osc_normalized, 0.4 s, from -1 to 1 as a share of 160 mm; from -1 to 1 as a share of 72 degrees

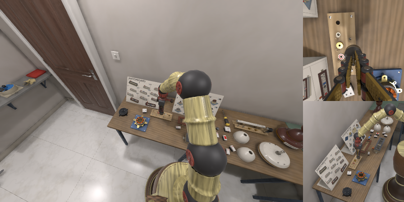R 618 143 158, 0 -1 -100, -98 22 0, 7. Base. Camera 57 200 958, 64 4 -77, 7 -100 0

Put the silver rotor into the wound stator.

[-0.174, 0.523, 0.013, 0.000, 0.000, 0.000, 1.00, 0.000, 0.000, 0.000]
